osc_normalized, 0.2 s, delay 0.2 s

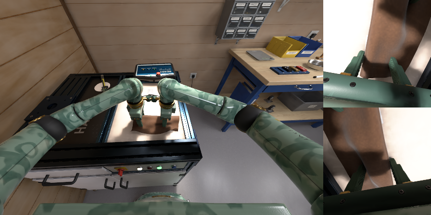R 467 -14 915, 0 6 -100, 100 -3 0, 54. L 469 107 915, 0 -5 -100, -100 2 0, 56. Base. Head 0 49. Camera 139 0 1387, 66 0 -75, 0 -100 0

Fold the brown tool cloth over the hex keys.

[0.004, 0.002, -0.005, 0.000, 0.000, 0.000, 0.12, 0.004, -0.001, -0.004, 0.000, -0.012, -0.001, 0.09, 0.000, 0.000, 0.000, 0.000, 0.000]
